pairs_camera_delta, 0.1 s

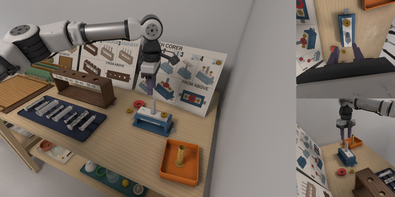R 14 -40 619, 2 80 60, -26 59 -77, 41. Base. Camera 529, -1 -80 -60

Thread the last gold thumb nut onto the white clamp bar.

position x=-36 y=+10 z=+35 rotation rx=-0.4 ry=-21.9 rz=-16.4 | base forward=+0 left=+0 turn_left=+0.0
